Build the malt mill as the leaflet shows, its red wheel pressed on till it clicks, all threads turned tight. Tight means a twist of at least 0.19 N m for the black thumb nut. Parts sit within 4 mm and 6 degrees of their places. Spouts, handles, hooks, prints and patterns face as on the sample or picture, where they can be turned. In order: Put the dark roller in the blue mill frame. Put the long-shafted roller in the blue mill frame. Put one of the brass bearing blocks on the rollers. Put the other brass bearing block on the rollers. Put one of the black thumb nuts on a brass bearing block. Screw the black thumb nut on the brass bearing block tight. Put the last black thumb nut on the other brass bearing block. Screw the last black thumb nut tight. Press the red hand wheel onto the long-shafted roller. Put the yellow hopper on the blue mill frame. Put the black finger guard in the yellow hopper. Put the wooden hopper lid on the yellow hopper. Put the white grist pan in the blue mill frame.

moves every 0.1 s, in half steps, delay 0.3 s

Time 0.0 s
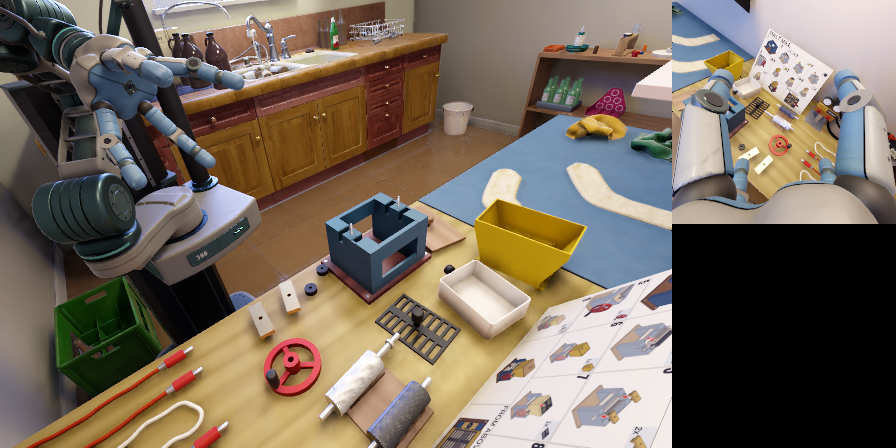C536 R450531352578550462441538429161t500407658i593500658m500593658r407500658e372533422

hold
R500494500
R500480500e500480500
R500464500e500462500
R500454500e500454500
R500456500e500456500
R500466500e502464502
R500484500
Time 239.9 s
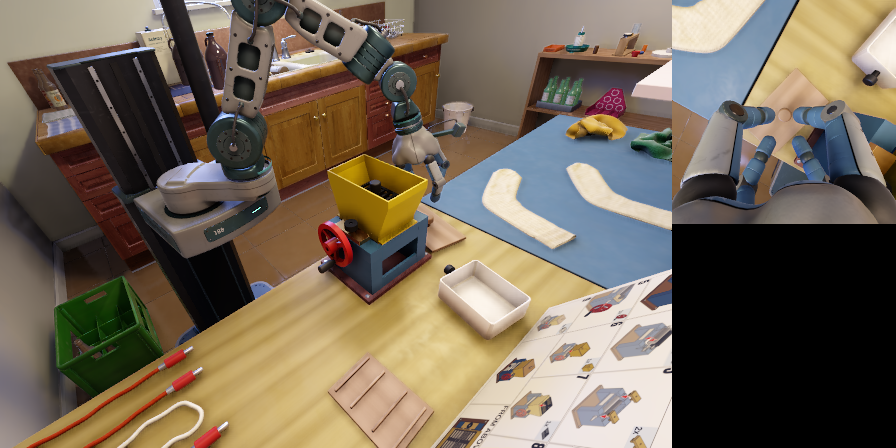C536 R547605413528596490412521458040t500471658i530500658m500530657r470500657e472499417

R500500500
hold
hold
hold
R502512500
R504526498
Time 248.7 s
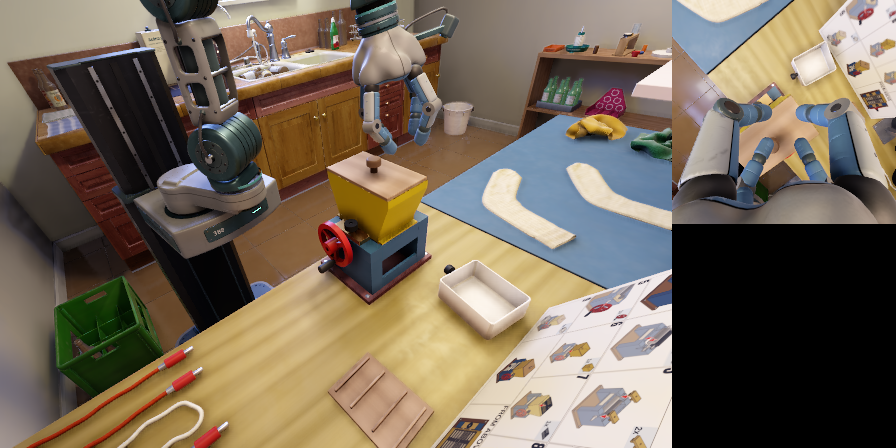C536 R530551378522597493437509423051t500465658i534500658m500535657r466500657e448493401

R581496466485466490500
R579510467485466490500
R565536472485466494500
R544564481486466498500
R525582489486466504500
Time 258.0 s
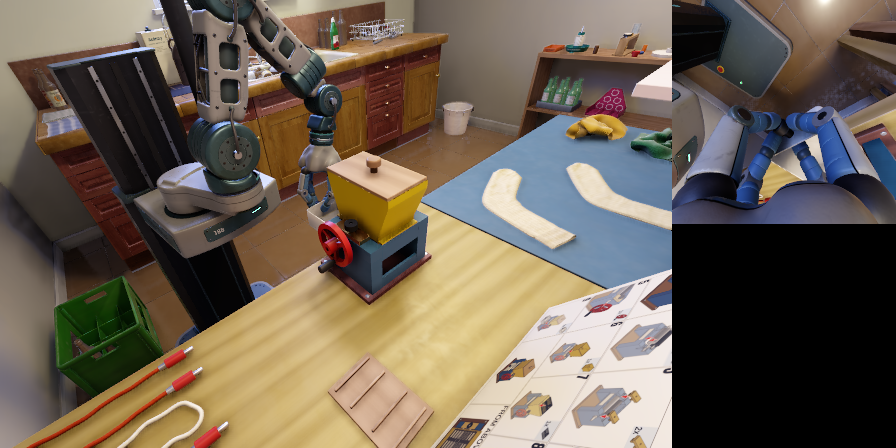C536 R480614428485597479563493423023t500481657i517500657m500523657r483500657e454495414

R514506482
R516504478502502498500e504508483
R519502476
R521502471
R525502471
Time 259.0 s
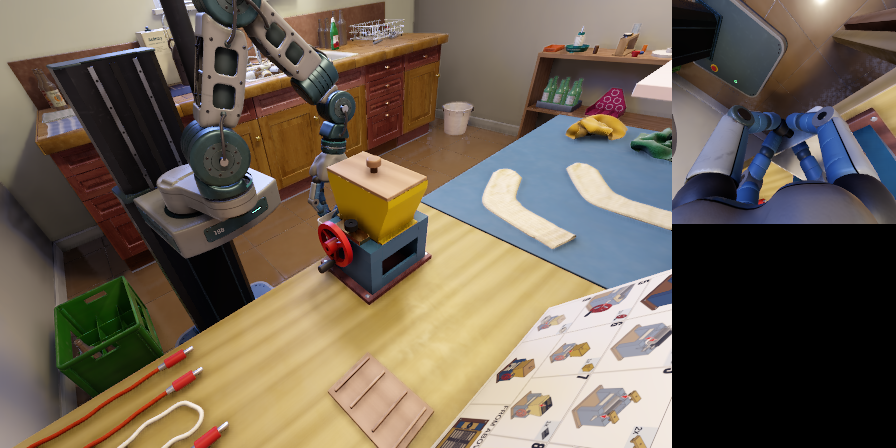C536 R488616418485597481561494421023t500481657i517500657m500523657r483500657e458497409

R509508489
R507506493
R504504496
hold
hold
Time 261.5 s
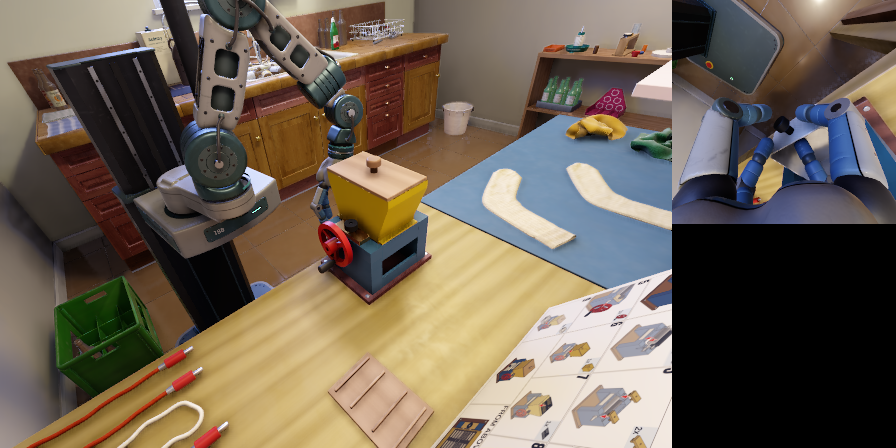C536 R492616413485597481561494421051t500465657i534500657m500535657r466500657e458497407

R486500516494498483500
R484506518492496481500
R482508518492496481500e479500508
R484508518492498483500e480504504
R484508516492498483500
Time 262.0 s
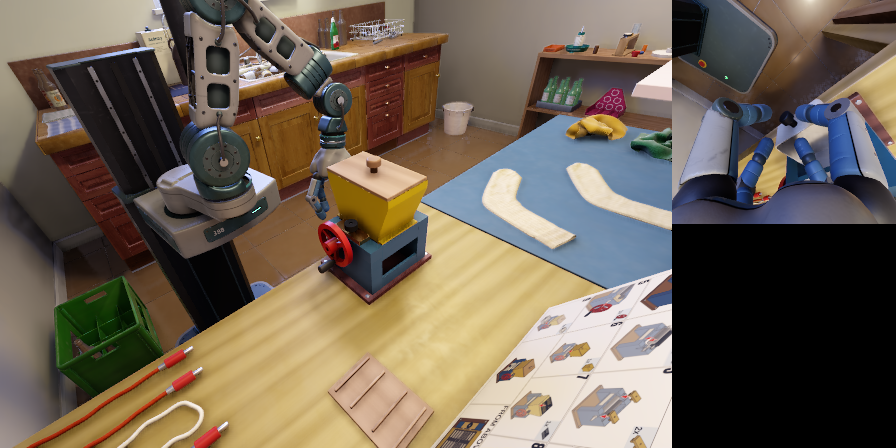C536 R489612416495597477562485423051t500465657i534500657m500535657r466500657e451495408

R484508518492496481500
R482508520492496481500e482506520
R482508518494496483500e482508518
R482510516494498483500e483510524
R484512518492496483500e484512532
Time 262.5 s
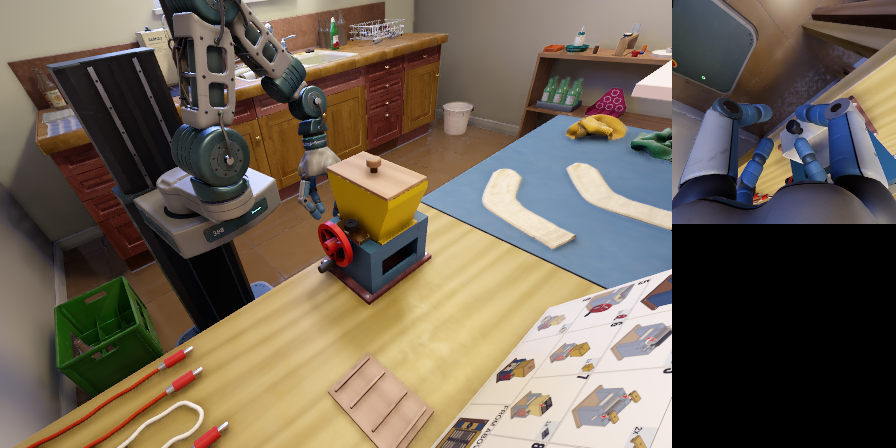C536 R485615421514594469560467427051t500465657i534500657m500535657r466500657e447496411

R487524514492498485500e489520542
R493534505495498489500e495526541
R511532487e502520518
R525518469
R533506456
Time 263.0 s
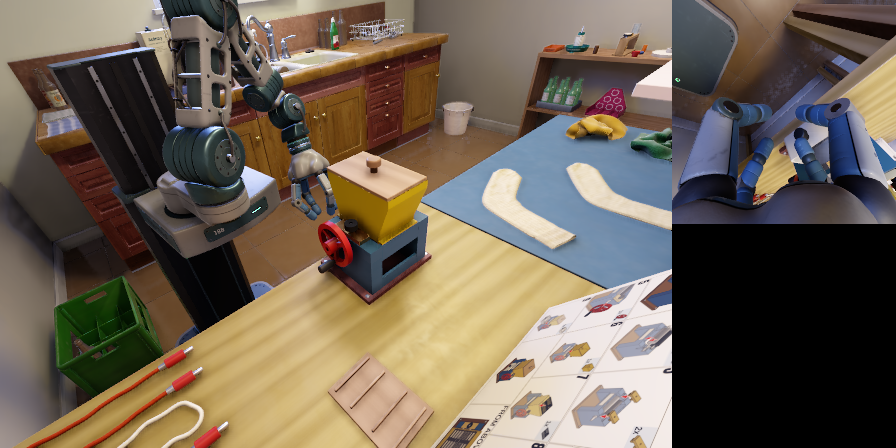C536 R482620424528589463555454431051t500465657i534500657m500535657r466500657e444501421

R533502458
R530500464
R526500467e503504477
R521500471500500498500
R516500478
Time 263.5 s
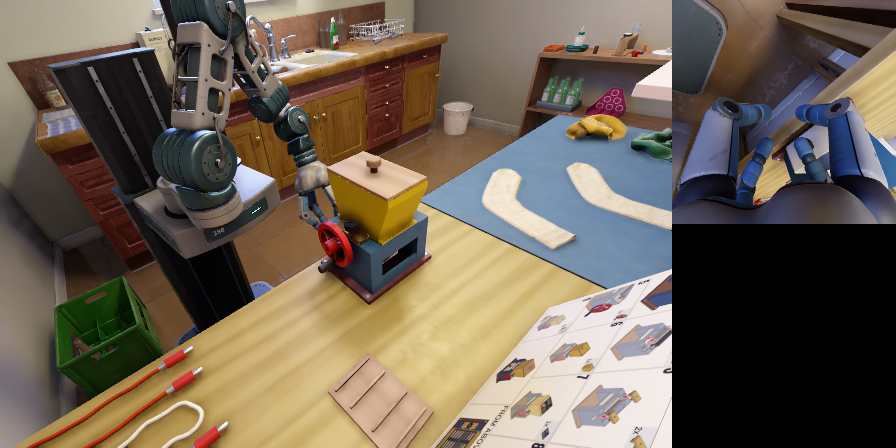C536 R489622416528589463556454431050t500465657i534500657m500534657r466500657e447502418

R513500486
R509500491
R502498496m500502501
R496498504
R488498516m500501500
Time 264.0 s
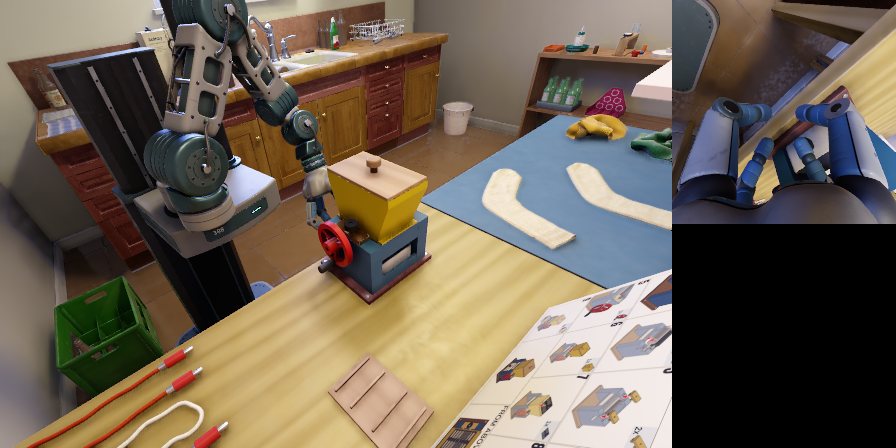C536 R493622410529588463555453431050t500465657i534500657m500534657r466500657e448503414

R481496524
R475484529
R475468529
R480450522
R486440518
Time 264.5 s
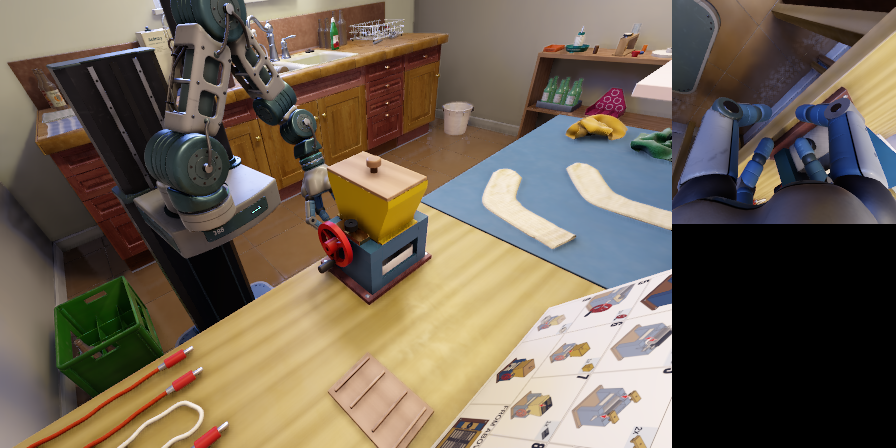C536 R491621414529588463555453431051t500465657i534500657m500535657r466500657e445502416

R489446513
R493456511
R497468506
R496480504
R498490502
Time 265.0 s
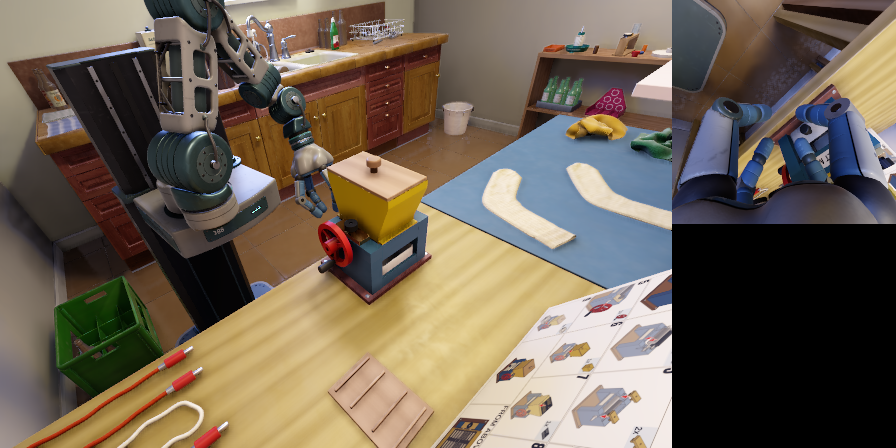C536 R486608419529588464555453431051t500465657i534500657m500535657r466500657e439496408

hold
hold
hold
hold
hold
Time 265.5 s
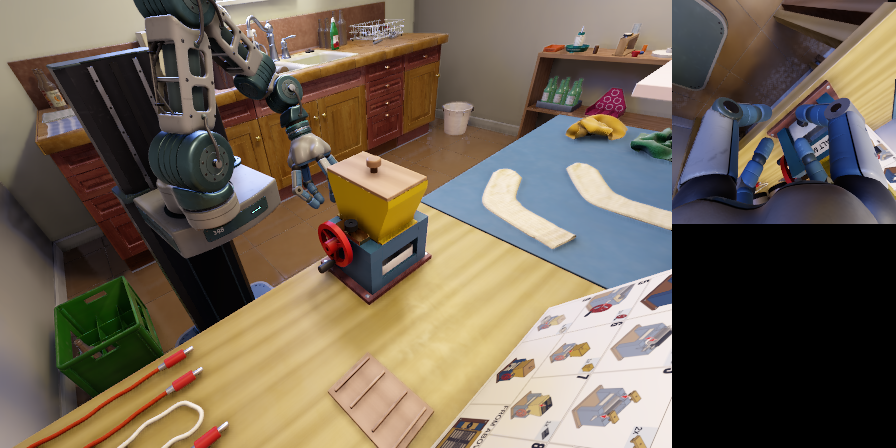C536 R486605420529588463555453431051t500465657i534500657m500535657r466500657e438496407

hold
hold
hold
hold
hold
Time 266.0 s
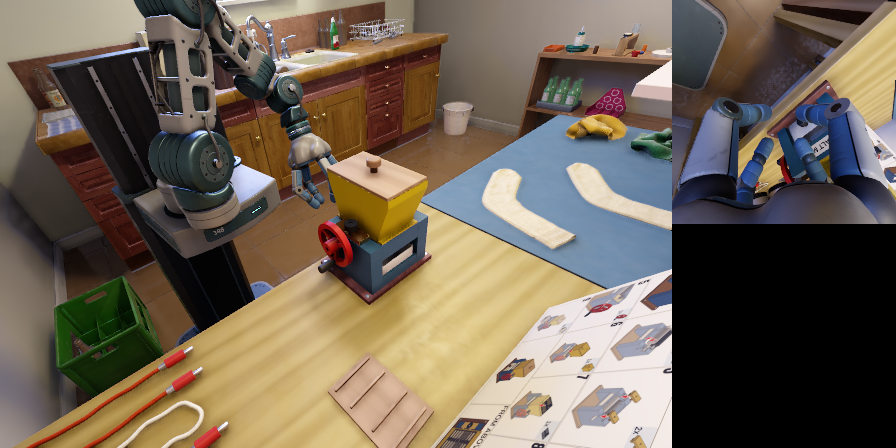C536 R486605420529588463555453431051t500465657i534500657m500535657r466500657e438496407

hold
hold
hold
hold
hold
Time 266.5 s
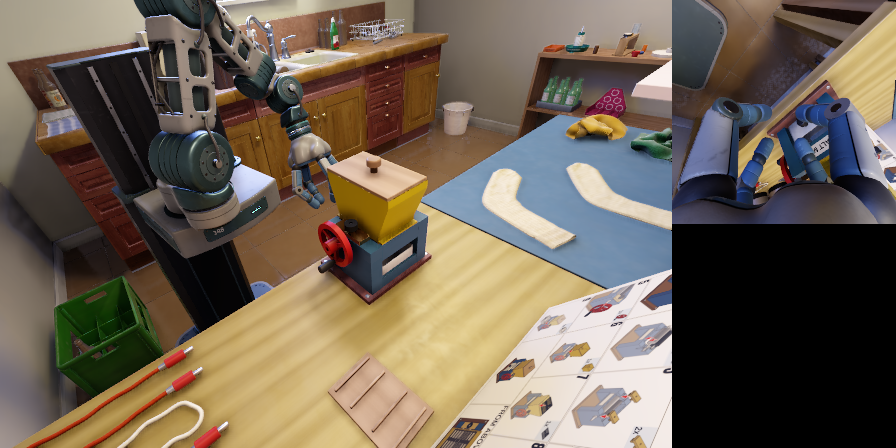C536 R486605420529588463555453431051t500465657i534500657m500535657r466500657e438496407

done
